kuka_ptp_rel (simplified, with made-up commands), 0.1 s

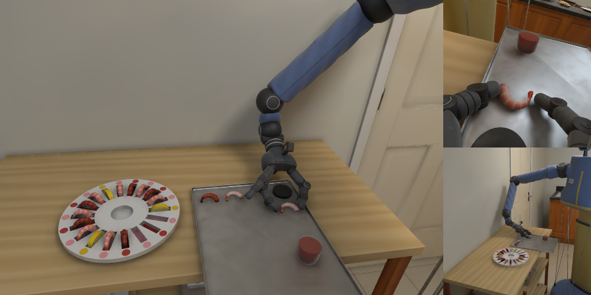R joints 67 59 -115 94 -49 50 76, 448 -293 26, -51 75 -42, 77 62 16, 94, tips 0 -36 175, 15 124 157, -15 37 178. Torso joints 947. Base. Camera 343 381 567, 37 -79 -49, -89 -45 3

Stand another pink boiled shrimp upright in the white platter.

GRIP(87.9)
SET_thumb({thumb_x 0.0, thumb_y 2.1, thumb_z 0.5})
SET_middle({middle_x 0.0, middle_y -1.3, middle_z 0.5})
